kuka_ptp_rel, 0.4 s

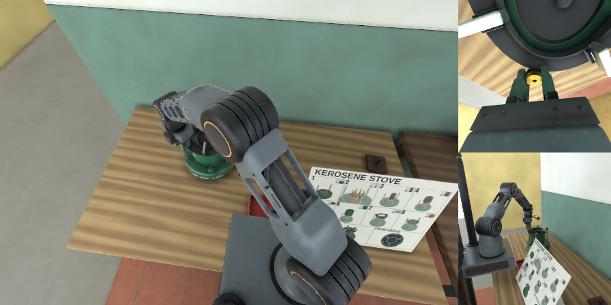R joints -50 47 81 0 52 78, 403 415 187, -1 0 -100, -47 -88 1, 24. Torso joints 587. Base. Head 9 58. Camera 8 177 820, 52 8 -85, 16 -99 0

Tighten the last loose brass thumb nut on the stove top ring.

PTP_REL {A1 0.00, A2 -0.04, A3 0.08, A4 0.06, A5 -0.12, A6 0.12}
GRIP(39.9)
